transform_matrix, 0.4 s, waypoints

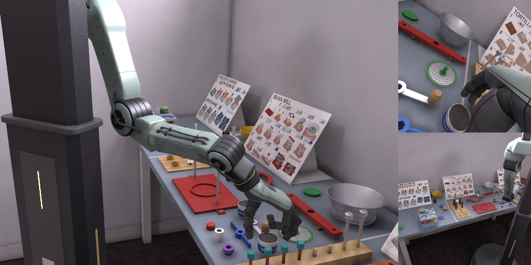R 46 -563 62, 0 0 -100, 54 -84 0, 77, tips 19 8 149, 31 105 151, 8 103 150, -13 48 80. Base. Camera -830 -785 600, 86 42 -29, 45 -90 2
matrix: 0.843 0.538 0.003 0.046 0.538 -0.843 0.002 -0.563 0.004 0.000 -1.000 0.062; gripper: 0.077; thumb: 0.019 0.008 0.149; index: 0.031 0.105 0.151; middle: 0.008 0.103 0.150; ring: -0.013 0.048 0.080
base: 0.000 0.000 0.000

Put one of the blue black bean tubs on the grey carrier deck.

matrix: 0.843 0.538 0.003 0.046 0.538 -0.843 0.000 -0.563 0.002 0.002 -1.000 0.040; gripper: 0.047; thumb: 0.020 0.023 0.149; index: 0.031 0.089 0.151; middle: 0.008 0.085 0.150
